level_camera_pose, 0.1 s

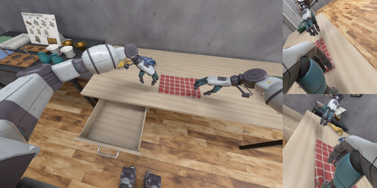R 432 539 418, -21 97 13, -84 -25 49, 55, tips 21 20 153, 30 96 155, 6 96 155. L 48 525 488, 3 100 -2, -98 4 20, 55, tips 21 -20 153, 30 -96 155, 6 -96 154. Base. Head 11 54. Camera 1436, 0 81 58, 100 0 0
R608635354479597513416475549055t500500500i500500500m500500500 L512631372503600498402504520055t500500500i500500500m500500500 B500500500 E500500

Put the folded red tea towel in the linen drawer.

R606635356482598510413479545055 L519631380503600499402503520056t500499500m500501500
